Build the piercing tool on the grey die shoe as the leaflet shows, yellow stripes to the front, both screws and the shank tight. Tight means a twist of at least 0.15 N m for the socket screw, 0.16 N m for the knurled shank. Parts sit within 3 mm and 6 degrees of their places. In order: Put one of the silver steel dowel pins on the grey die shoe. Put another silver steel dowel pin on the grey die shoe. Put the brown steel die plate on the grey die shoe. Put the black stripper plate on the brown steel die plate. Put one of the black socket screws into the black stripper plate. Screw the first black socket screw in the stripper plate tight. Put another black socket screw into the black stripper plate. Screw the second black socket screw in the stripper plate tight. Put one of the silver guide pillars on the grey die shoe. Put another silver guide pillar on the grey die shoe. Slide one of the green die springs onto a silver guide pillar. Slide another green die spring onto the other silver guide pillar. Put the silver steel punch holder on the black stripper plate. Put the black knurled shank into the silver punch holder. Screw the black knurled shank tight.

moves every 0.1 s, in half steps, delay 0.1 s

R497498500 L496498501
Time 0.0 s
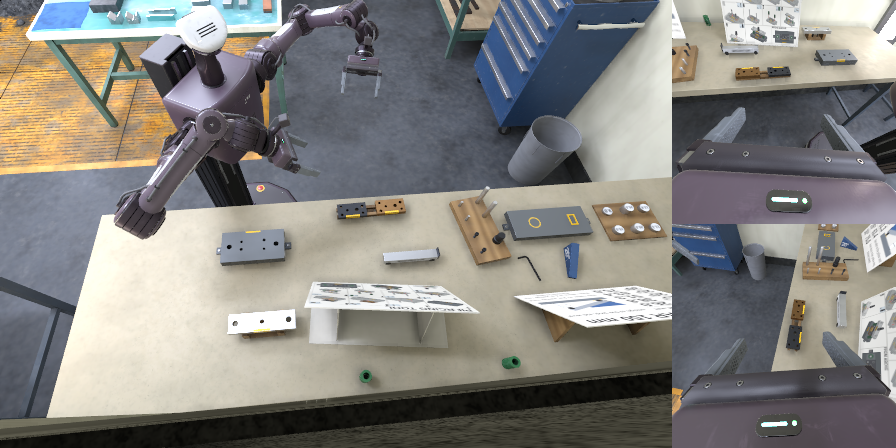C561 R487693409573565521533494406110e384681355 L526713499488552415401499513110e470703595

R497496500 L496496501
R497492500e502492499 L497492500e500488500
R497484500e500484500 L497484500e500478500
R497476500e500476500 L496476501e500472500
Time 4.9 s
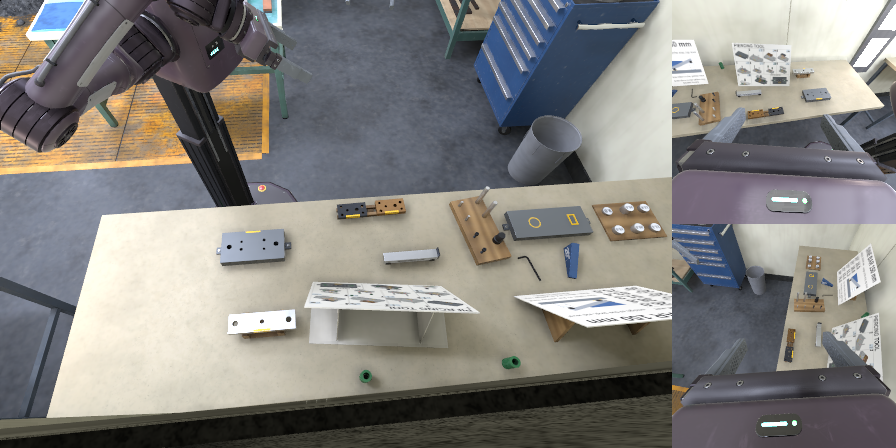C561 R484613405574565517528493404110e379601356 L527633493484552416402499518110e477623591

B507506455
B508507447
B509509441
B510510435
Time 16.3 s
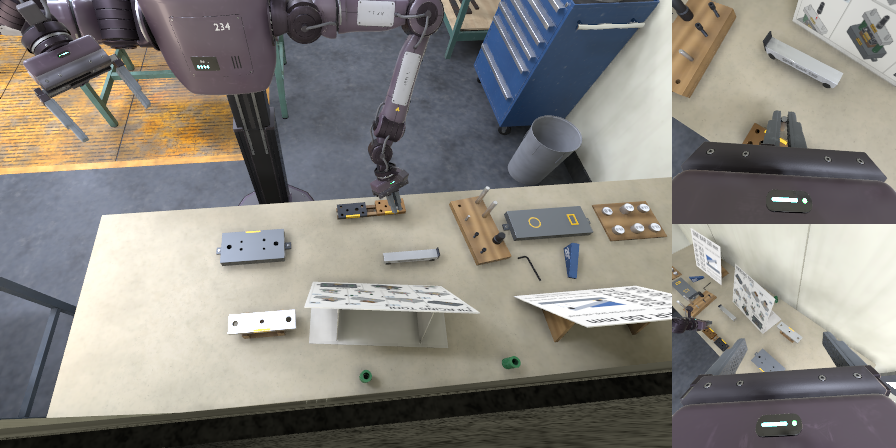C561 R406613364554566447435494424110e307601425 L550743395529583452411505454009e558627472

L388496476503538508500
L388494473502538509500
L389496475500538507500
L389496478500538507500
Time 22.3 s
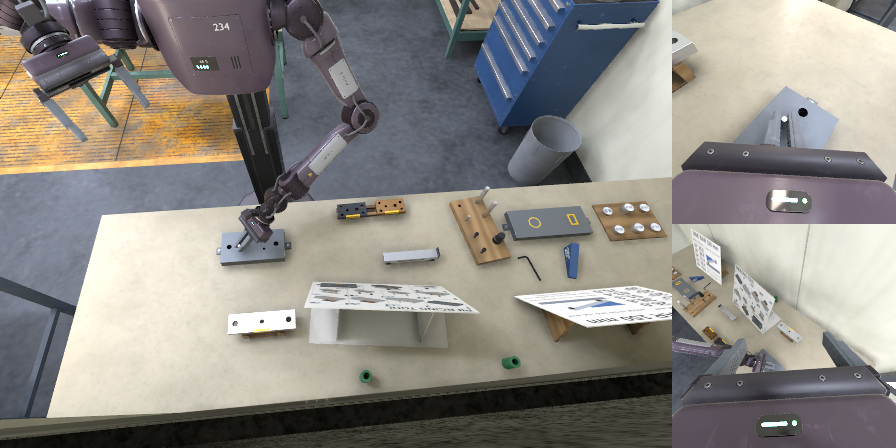C561 R405613364554565448435494424110e307601425 L424756366438562452438500579017e522684444

hold
hold
hold
hold
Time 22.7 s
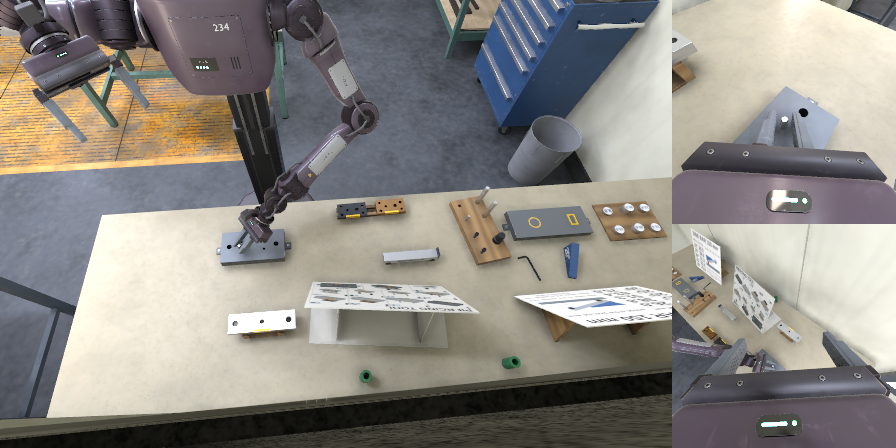C561 R405613364554565447435494424110e307601425 L424756366438562452438500579022e522684444

hold
hold
L510488510
L521476519
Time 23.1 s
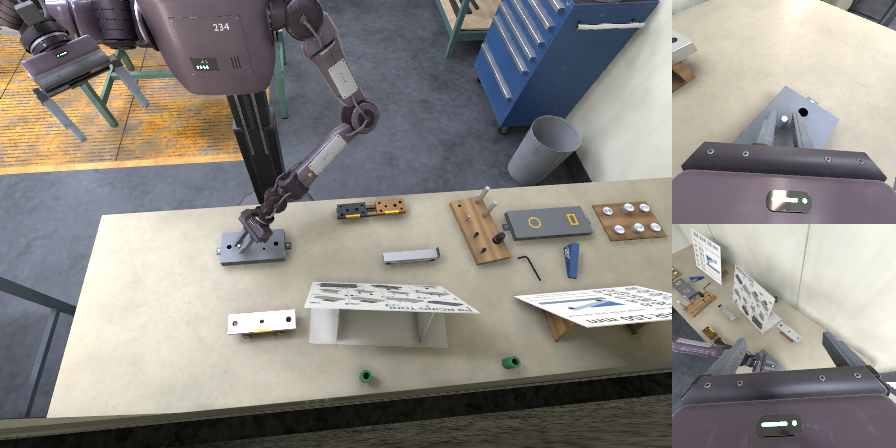C561 R405613363554565447435494424110e307601425 L425755367438562452438500579022e523683445

L535470524500498500500
L545468527502496499500
L563472528504494499500
L582478526508488497500
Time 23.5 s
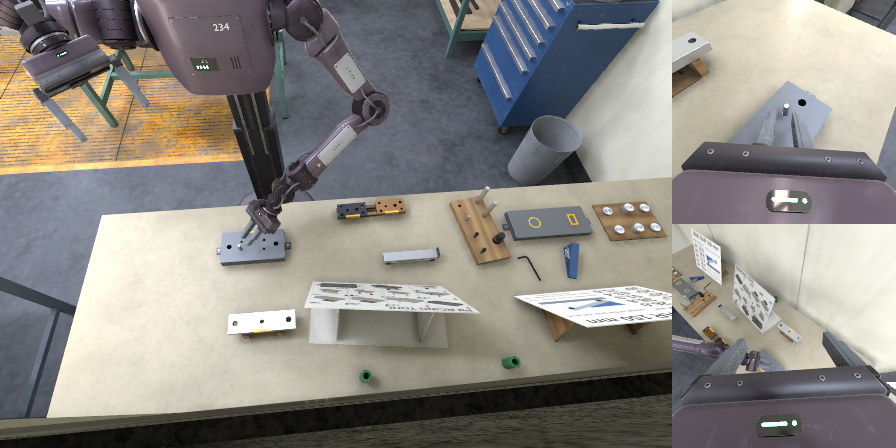C561 R405613364554565447435494424110e307601425 L437749373441564451435499576022e533677450

L598484525511480494500
L605486524514472495500
L609490523515468494500
L610490521515466494500
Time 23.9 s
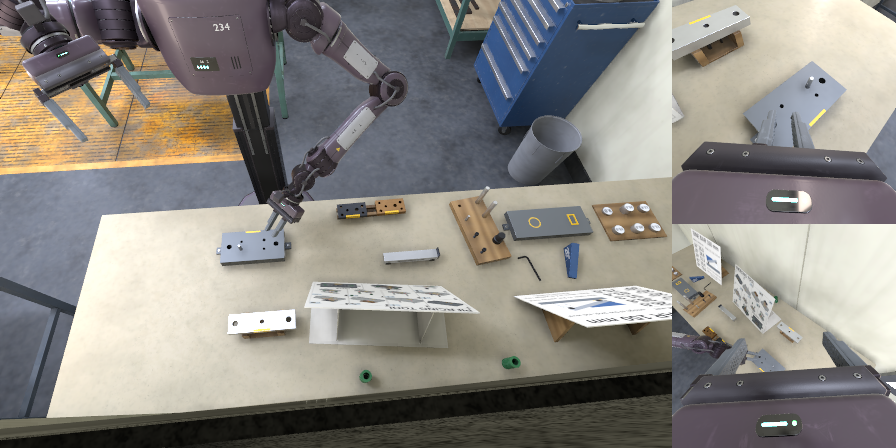C561 R405613364554565448435494424110e307601425 L458746378453571448422495563022e545666459

L609492519515464494500
L610494521512462493500
L611492519510462493500
L610494521510462493500
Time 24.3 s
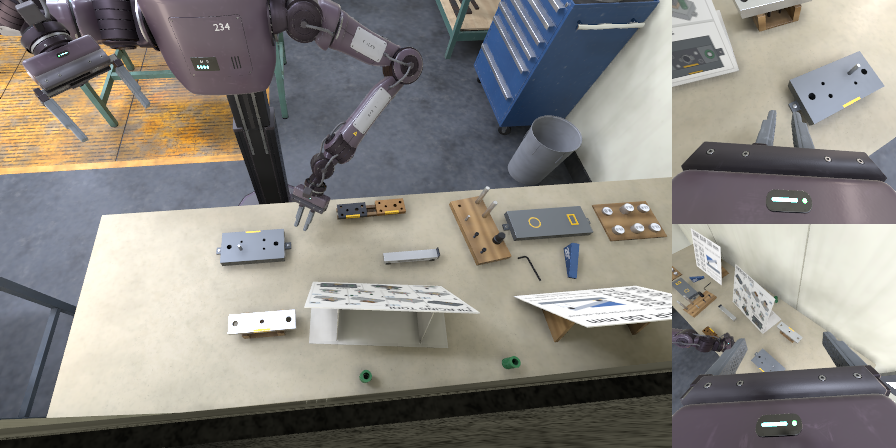C561 R405613364554565448435494424110e307601425 L482744382472578444408494538022e552653466

L611494519510462493500
L610494521508462494500
L611494519505460494500
L611494519504460495500
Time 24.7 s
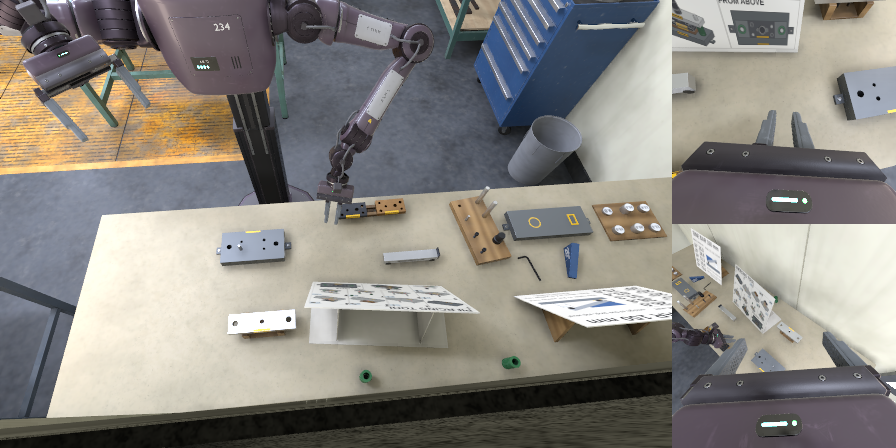C561 R406613364554565447435494424110e307601425 L507743386493583444400497508022e556640470

L613494521502460493500
L611494519501460492500
L610494521500460493500
L610494521498460494500
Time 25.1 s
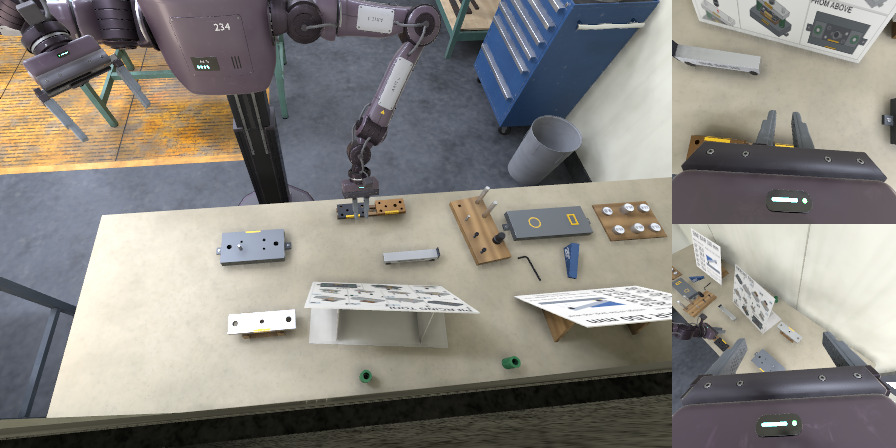C561 R406613364554565447435494424110e307601425 L535742390516583446403502474022e557630472

L610496521497462492500
L613496521496462491500
L610494521494460492500
L610494521491460492500
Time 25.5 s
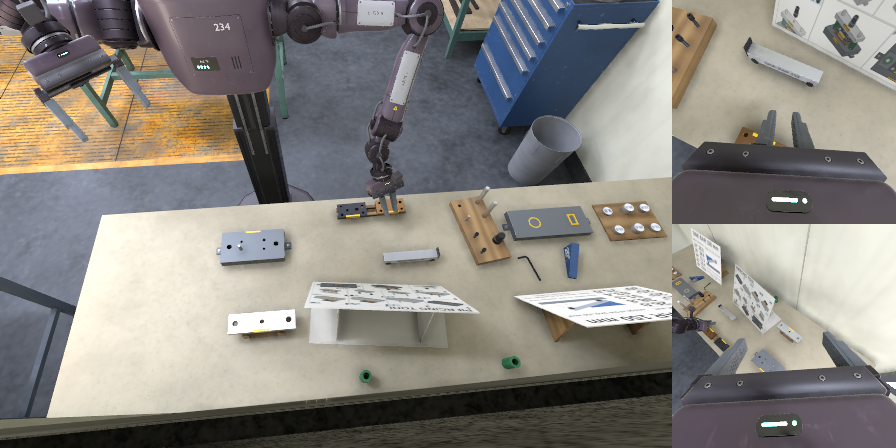C561 R406613364554566447435494424110e307601425 L557741394534580450414505450022e558625473

L611496519490462490500
L610496518490462490500
L609496519488464491500
L609496519487464490500
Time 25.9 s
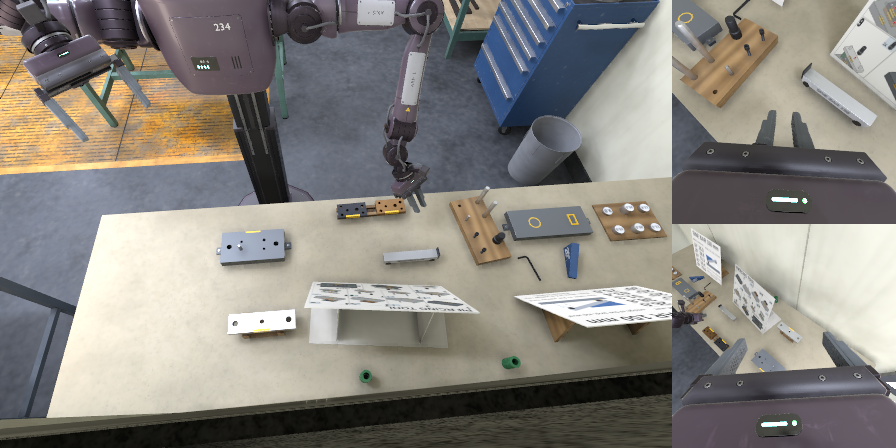C561 R406613364554566447435494424110e307601425 L582741398552573457432505427022e558626473

L609500519486466488500
L605502517486470491500
L598506515488476491500
L586510511492482493500
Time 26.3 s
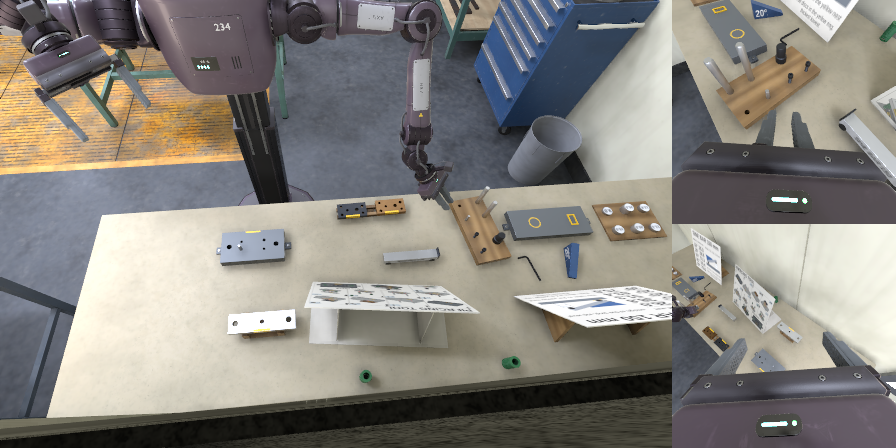C561 R406613364554566447435494424110e307601425 L608743402568565464452501412022e557632472

L564516505495490496500
L543518501498494497500
L522516499
L509512498
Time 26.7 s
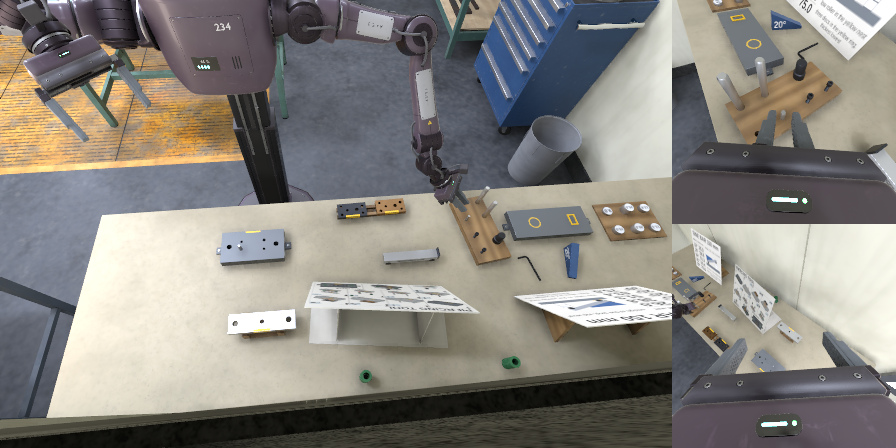C561 R406613364554566447435494424110e307601425 L617746402570563466456500410022e556640471

L502506499
hold
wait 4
L496496501
hold
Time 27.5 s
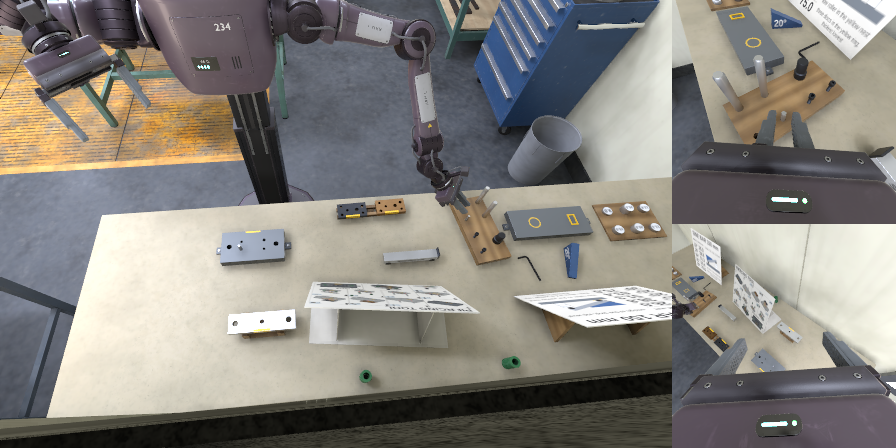C561 R406613364554566447435494424110e307601425 L617747401570563466456500410022e556641471

hold
hold
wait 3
L507512500
L516526495497500500500
